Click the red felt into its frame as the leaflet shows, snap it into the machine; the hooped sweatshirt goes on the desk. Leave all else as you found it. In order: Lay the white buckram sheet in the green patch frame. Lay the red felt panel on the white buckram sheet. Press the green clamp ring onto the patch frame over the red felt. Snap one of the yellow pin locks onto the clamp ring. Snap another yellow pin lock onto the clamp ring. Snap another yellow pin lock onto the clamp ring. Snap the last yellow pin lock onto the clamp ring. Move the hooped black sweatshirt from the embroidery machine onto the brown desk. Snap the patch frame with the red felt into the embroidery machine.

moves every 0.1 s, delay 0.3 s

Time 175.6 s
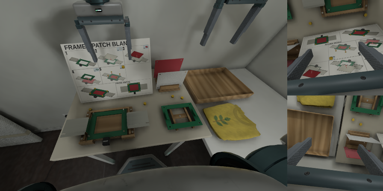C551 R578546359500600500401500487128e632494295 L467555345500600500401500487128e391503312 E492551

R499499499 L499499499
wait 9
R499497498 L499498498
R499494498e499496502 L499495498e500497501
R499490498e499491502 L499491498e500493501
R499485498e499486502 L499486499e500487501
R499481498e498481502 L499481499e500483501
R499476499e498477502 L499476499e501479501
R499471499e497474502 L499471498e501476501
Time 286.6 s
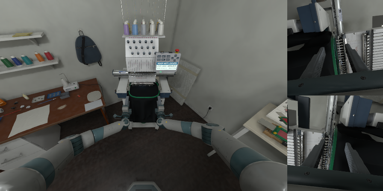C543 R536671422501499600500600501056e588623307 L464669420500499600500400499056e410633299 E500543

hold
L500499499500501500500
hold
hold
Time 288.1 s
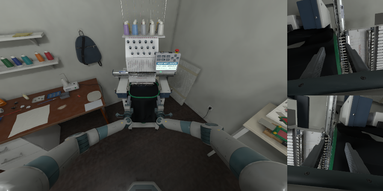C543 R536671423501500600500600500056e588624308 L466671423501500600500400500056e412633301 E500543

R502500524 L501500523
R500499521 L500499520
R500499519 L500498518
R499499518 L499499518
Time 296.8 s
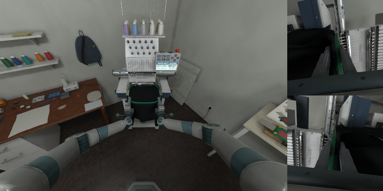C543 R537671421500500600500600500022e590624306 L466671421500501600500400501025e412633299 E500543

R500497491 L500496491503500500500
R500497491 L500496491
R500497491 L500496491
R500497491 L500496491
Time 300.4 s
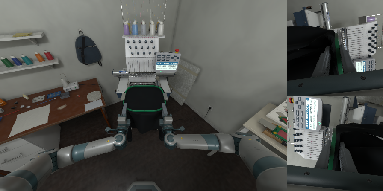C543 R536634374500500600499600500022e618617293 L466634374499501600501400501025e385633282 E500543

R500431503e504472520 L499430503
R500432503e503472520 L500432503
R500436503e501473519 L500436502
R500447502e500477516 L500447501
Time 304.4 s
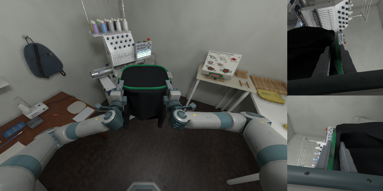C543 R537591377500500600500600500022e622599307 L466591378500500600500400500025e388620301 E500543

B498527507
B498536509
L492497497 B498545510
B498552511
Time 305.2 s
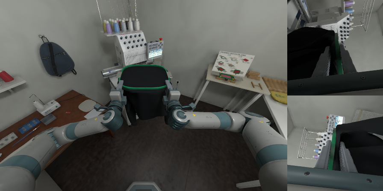C543 R536591377500500600500600500022e624599306 L466591377500500600501400500025e390619301 E500543

B496569516
B496570517
B497569516
B497566516
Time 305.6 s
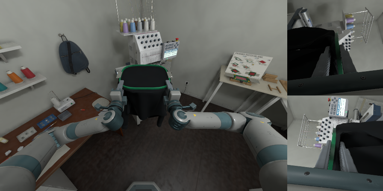C543 R536591377500500600500600500022e625599306 L466591377500500600501400500025e391619301 E500543

B497563515
B497558514
B497553512
B497546510
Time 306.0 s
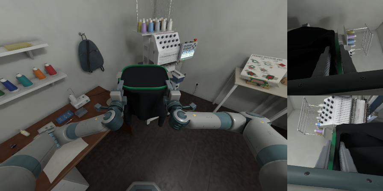C543 R537591377500500600500600500022e621599306 L466591377500500600500400500025e387619300 E500543

B498539509
B499530507
B499522505
B499513503
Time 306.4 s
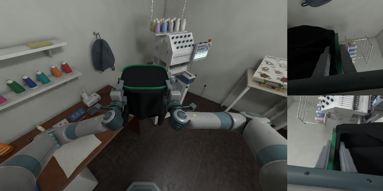C543 R537591377500500600500600500022e622599307 L466591377500500600500400500025e388619300 E500543

B500505504
B501499514
B502497530
B503496547
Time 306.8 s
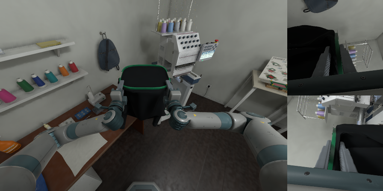C543 R537591377500500600500600500022e622599306 L466591377500500600500400500025e388619301 E500543

B503496556
B503496558
B503497551
B502498538
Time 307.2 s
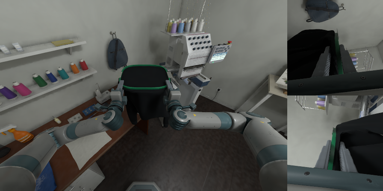C543 R536591377500500600500600500022e620599306 L466591377500500600501400500025e386619300 E500543

B501499519
B500499506
hold
B500500502
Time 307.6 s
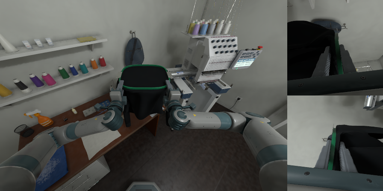C543 R537591377500500600500600500022e621599306 L466591377500500600500400500025e387619300 E500543

B500500504
B500500505
B500500506
B501500507
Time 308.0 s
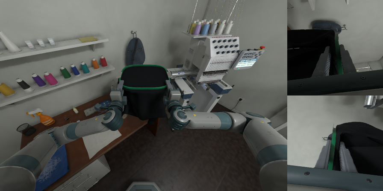C543 R536591377500500600499600500022e620599306 L466591377500500600501400500025e386619300 E500543

B501499509
B500499510
B500499510
B501499511
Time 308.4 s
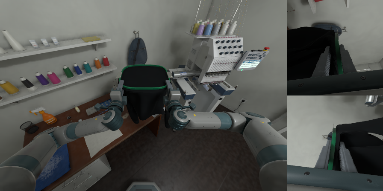C543 R536591377500500600500600500022e621599307 L466591377500500600501400500025e387619300 E500543

B501499512
B500499514
B500499514
B501499515
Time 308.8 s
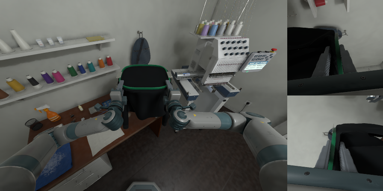C543 R536591377500500600500600500022e620599307 L466591377500500600501400500025e386619300 E500543

B501499515
B501499516
B501499517
B501499517
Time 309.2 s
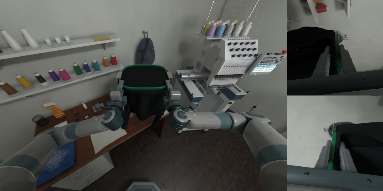C543 R536591377500500600500600500022e620599307 L466591377500500600501400500025e387619300 E500543

B501499517
B501498518
B501498518
B501499518
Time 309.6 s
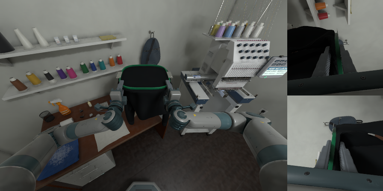C543 R536591377500500600500600500022e621599306 L466591377500500600501400500025e387619300 E500543

B501499518
B501499518
B501499518
B501499517
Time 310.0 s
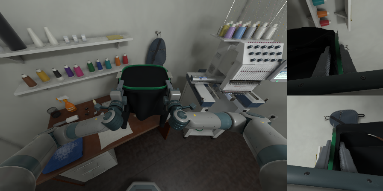C543 R536591377500500600500600500022e620599306 L466591377500500600501400500025e386619300 E500543

B501498517
B500499517
B500499516
B501499515
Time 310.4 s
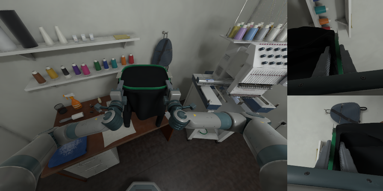C543 R536591377500500600500600500022e621599306 L466591377500500600501400500025e387619300 E500543

B501499515
B501499515
B501499514
B501499513
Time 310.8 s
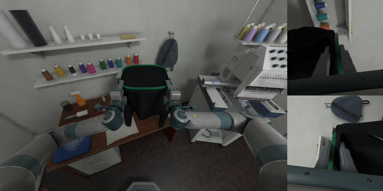C543 R536591377500500600500600500022e621599307 L466591377500500600501400500025e387619300 E500543

B500499511
B500499510
B500499510
B501499509
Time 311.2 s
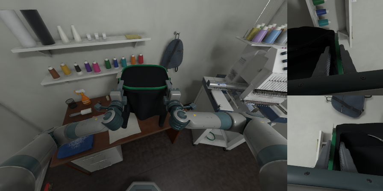C543 R536591377500500600500600500022e621599306 L466591377500500600501400500025e387619300 E500543

B501500508
B500500506
B500500505
B500499504
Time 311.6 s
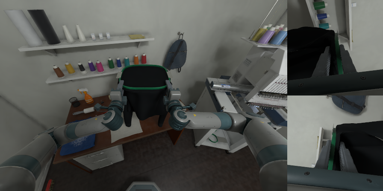C543 R536591377500500600500600500022e620599307 L466591377500500600501400500025e386619300 E500543

B500500503
hold
hold
hold
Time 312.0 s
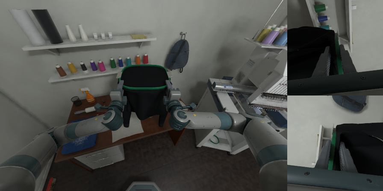C543 R536591377500500600500600500022e621599306 L466591377500500600501400500025e387619300 E500543

R500499498500500500500 L500499498500500500500
R500500501 L500500500
R500507513501497500500 L500507506501497500500
R500516527501495500500 L501516514502495500500
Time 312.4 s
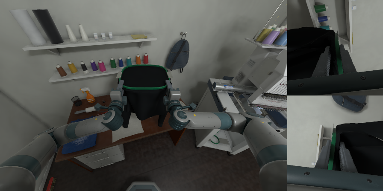C543 R536591377500500600500600500022e621599306 L466591377500500600501400500025e387619300 E500543

R501528540501492500500 L502528521501492500500
R502538544501492500500e512498491 L504538523501491500500
R502548539501492500500 L504548518501492500500
R502555528500493500500 L505555510501493500500e518521488
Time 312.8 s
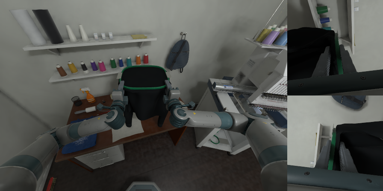C543 R537596385495500600499600500022e624599304 L466596382495501600501400501025e390622301 E500543

R502561514500494500500 L505560499500495500500e515522483
R503564502500496500500 L505563491500496500500e512523480
R503567494500497500500 L505566486500497500500e511524477
R503567492500498500500 L505566485500498500500e511523476
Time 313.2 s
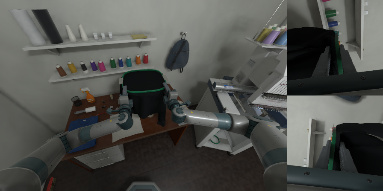C543 R537616396485501599499600499022e626601300 L467617386485502599500400502025e397629296 E500543

R503567492499498499500 L505566485500498500500e513521477
R504567492499498499500 L505566485500498500500e515520478
R504566491499498499500 L506566485500498500500e517519480
R504566491500498500500 L506566484500498500500e519518481
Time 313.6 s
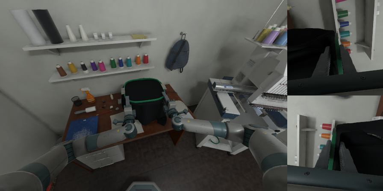C543 R539637395482502598499600498022e624610295 L469637383482502598500400502025e400637289 E500543

R504566491500498500500 L506566484500498500500e522518482
R503566491499498500500 L505566484500498500500e524517483
R503566491499498499500 L505566485499498500500e527516484
R503566491499498499500 L505566485499498500500e529515486
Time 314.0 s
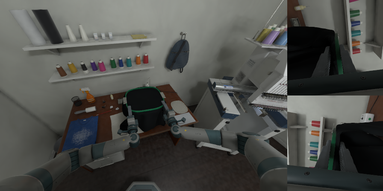C543 R540660393479502598500600497022e620619290 L471660378479503598500400503025e407644282 E500543

R503566492499498500500 L506565485500498500500e533514487
R503564492499498500500 L506563486500498500500e536513489
R503559492 L505558487500498500500e536511491
R502553493 L504552489e535508493
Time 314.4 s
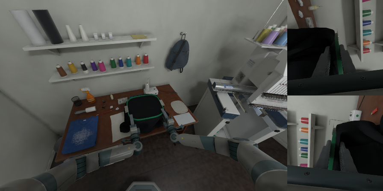C543 R541683390476504597500600496022e613627288 L473683374476505597500400505025e416649276 E500543

R501545494500500499500 L502544491e532506495
R501538495 L502537493e531504497
R500532495501500500500 L501532494501500500500e529503498
R500527496 L501527495
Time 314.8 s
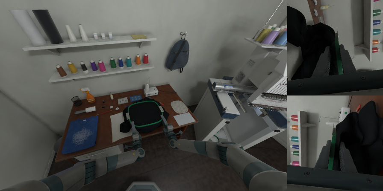C543 R542702388474504596500600496022e602635287 L474702370475505597500400505025e427652273 E500543

R500524496 L501524496
R500520497 L500520497501500500500
R500513497 L500513498
L500506498
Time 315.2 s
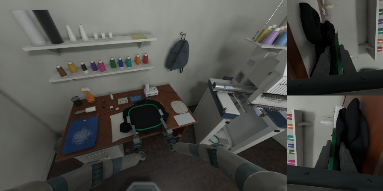C543 R543712387473504596500600496022e592640286 L474712369475504597500400504025e436653272 E500543

hold
L500500499
hold
hold
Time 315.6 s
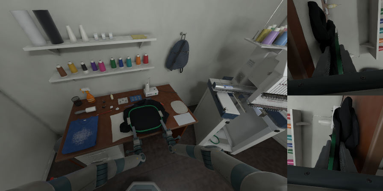C543 R543716387473503596500600497022e588642286 L475716369475503597500400503025e440653272 E500543

R499499499500501499512 L500499499500499500510
hold
hold
L498499500
R502499494 L500500494
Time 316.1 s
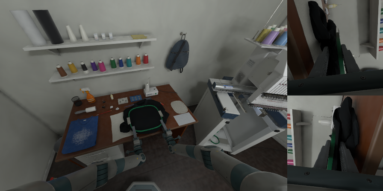C543 R543716387474503597500600497034e587642286 L475716369474503597500400503035e441653272 E500543

R505499483 L503500482
R508499470 L507500469
R511499460 L510499459
R511497455 L511497454
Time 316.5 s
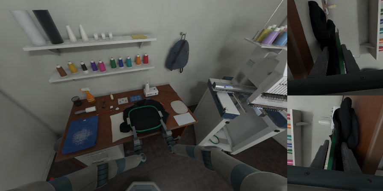C543 R543716385474503597500600497034e589642284 L475716367474504597500400504035e441654271 E500543

R510496453 L510496451
R505490452500501500500e529497479 L501491453501502500500
R496481453501503500500e527497479 L485482458501504500500
R485469457501505500500 L469472465501505499500e433497484
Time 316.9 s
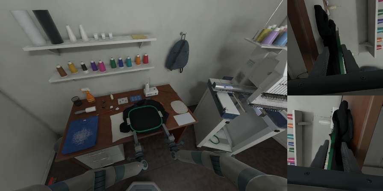C543 R547716372475504597501600496034e599642277 L478716353474504597500400504035e438656263 E500543

R475461461501507500500 L457466472501506499500e422491489
R470454465502509500500 L450462478502507499500
R468452467502509500500 L447461481502507500500
R467451468502509500500 L447460482502507500500
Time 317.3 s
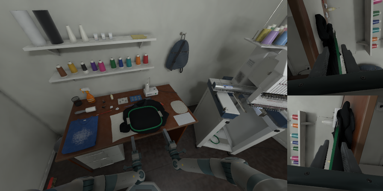C543 R543708357479503598500600497034e608640270 L471708341479504598500400504035e419656257 E500543

R467451468502509500500e490510486 L447460482502507500500
R467452468502509500500e484512488 L447460482502507500500
R468454469502509500500e480514489 L447460482503507500500
R472459473502508500500e479514489 L448460482503507500500
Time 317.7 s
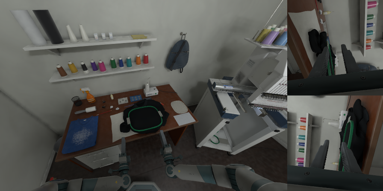C543 R533692346490502599501600498034e608643264 L454696335487503599500400503035e393648254 E500543

R478467478502507500500e481512491 L450461483502507500500
R486477485 L456465485502507500500
R492487491 L466472488
L477481491501503500500
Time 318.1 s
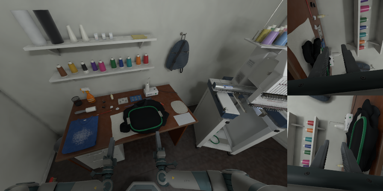C543 R523678337500501600501600499034e602647261 L437683329495502600500400502035e371635250 E500543

L488489495501502500500
hold
hold
hold
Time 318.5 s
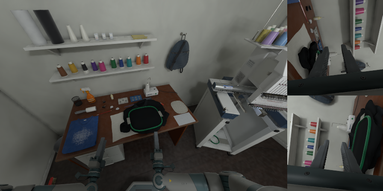C543 R521675335502500600501600500034e600648260 L427676326500501600499400501035e360625248 E500543

hold
B500496498
B500489494
B499480490
B499471485
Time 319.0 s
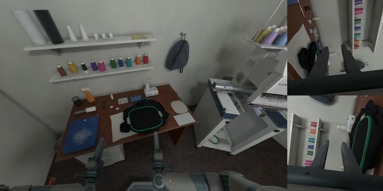C543 R521675335501500600501600500034e601648260 L427675326501500600499400500035e360624248 E500543

B498462481
B498455477
L502499499 B497449474
B497443471
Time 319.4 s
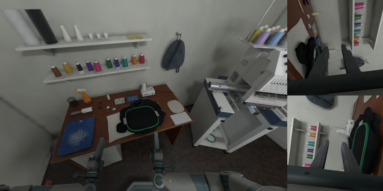C543 R522675335502500600501600500034e605648259 L428675326501500600499400500035e364625249 E500543

B496439468
B496435466
B496432464
B496430464
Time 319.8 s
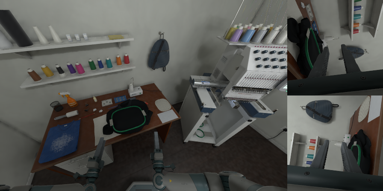C543 R522675335502500600501600500034e605648258 L427675326501500600499400500035e364625250 E500543

B496430464
B496431464
B496432464
B496435466
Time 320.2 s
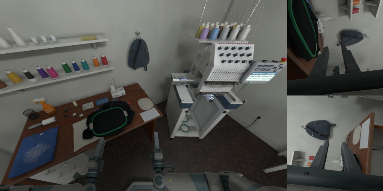C543 R521675335501500600501600500034e605648258 L427675326501500600499400500035e364624250 E500543

B496439468
B496444471
B497450474
B498457478
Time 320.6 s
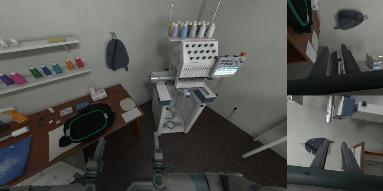C543 R521675335501500600500600500034e603648258 L427675326501500600500400500035e362624249 E500543

B499464481
B499472485
B499481490
B500489495
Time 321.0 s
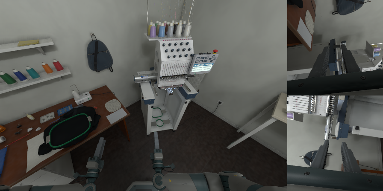C543 R521675335501500600500600500034e601648259 L426675326501500600500400500035e360624249 E500543

B501495497
B503494496
B506486492
B509477487
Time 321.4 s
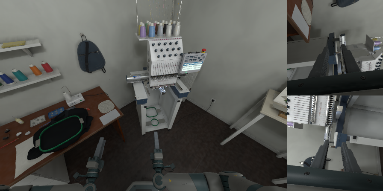C543 R521675335501500600500600500034e599648260 L426675326500500600500400500035e359624249 E500543

B512469483
B516461479
B518454475
B520449472
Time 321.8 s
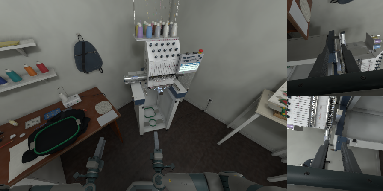C543 R522675336502500600501600500034e602648260 L428676326501500600499400500035e361625249 E500543

B522445469
B523441467
B524438465
B525436464
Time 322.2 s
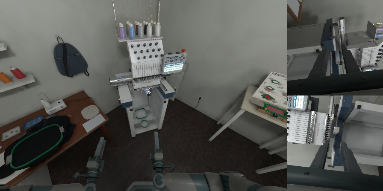C543 R522675335502500600501600500034e605648260 L427675326501500600499400500035e364624251 E500543

B525435463
B525434463
B525436464
B524438466
